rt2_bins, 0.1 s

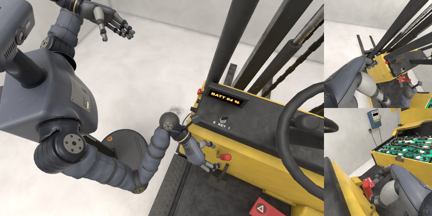R 537 -380 1160, 77 -24 -59, -30 -95 0, 53, tips 15 13 124, 24 81 125, 6 81 125, -10 40 67, -21 39 59. L 340 73 1425, 26 -83 -49, -80 -47 37, 96, tips 15 12 123, 21 -106 124, 4 -106 125, -13 -107 122, -28 -104 102. Camera 336 -422 1766, 12 45 -89, 94 -34 -4

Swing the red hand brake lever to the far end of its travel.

0 135 126 123 128 128 128 138 128 128 128 128 127 128 128 127 128 128 128 128 128 128 128 128 128 128 128 128 128 0 128 128 128 128 128 128 128 128 128 128 128 128 128 128 128
